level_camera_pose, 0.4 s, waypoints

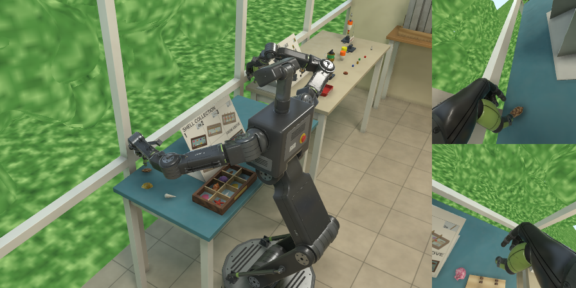R 198 1067 2128, 0 100 -1, -66 1 75, 13, tips 14 27 125, 15 66 126, 6 44 74, -10 40 66, -22 39 60. L -349 1329 1746, 0 100 -1, 2 -1 -100, 19, tips 15 -23 124, 15 -71 125, 6 -44 75, -9 -40 66, -21 -39 59. Base. Camera 1398, 0 57 82, 100 0 0
R550767782500600499434501575013t500500500i500500500m500500500r500500500l500500500 L413832686500600499502499400019t500500500i500500500m500500500r500500500l500500500 B500500500

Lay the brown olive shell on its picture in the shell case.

R549767782500600499434501575012 L413846686500600500504500400020m500500499l499500499
